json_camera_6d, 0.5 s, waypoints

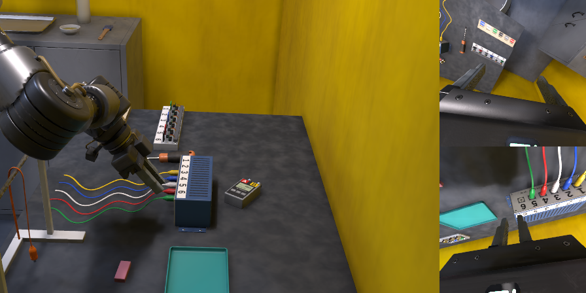R -137 83 1159, 55 72 43, 0 -51 86, 20. L -303 -564 1562, -4 89 46, -25 -46 85, 110. Camera 1533, 4 -89 -46
{"right": {"position": [-0.137, 0.083, 1.159], "rotation": [-0.833, 0.474, 0.287, 0.003, -0.514, 0.858], "gripper": 0.020}, "left": {"position": [-0.303, -0.564, 1.562], "rotation": [-0.966, 0.083, -0.244, -0.254, -0.456, 0.853], "gripper": 0.110}}

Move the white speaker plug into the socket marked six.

{"right": {"position": [-0.133, 0.066, 1.289], "rotation": [-0.849, 0.465, 0.249, 0.010, -0.458, 0.889], "gripper": 0.020}, "left": {"position": [-0.303, -0.564, 1.562], "rotation": [-0.966, 0.082, -0.244, -0.254, -0.455, 0.853], "gripper": 0.110}}
